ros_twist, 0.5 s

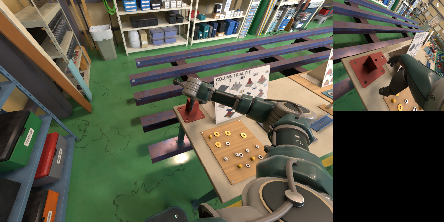R 548 -363 1018, 0 -1 -100, 48 -88 1, 80, tips 15 -1 124, 24 95 125, 6 94 125, -10 40 66, -21 39 59. Base. Head -20 49. Camera 126 -32 1558, 61 -22 -76, -34 -94 0

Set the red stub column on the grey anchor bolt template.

twist: {linear: {x: 0.084, y: -0.034, z: 0.002}, angular: {x: 0.00, y: 0.01, z: -0.70}}
gripper: {position: 0.080}
thumb: {thumb_x: 0.000, thumb_y: 0.000, thumb_z: 0.000}
index: {index_x: 0.000, index_y: 0.000, index_z: 0.000}
middle: {middle_x: 0.000, middle_y: 0.000, middle_z: 0.000}
ring: {ring_x: 0.000, ring_y: 0.000, ring_z: 0.000}
little: {little_x: 0.000, little_y: 0.000, little_z: 0.000}
cmd_vel: {linear: {x: 0.000, y: 0.000}, angular: {z: 0.000}}
head: {pan: 0.00, tilt: 0.00}
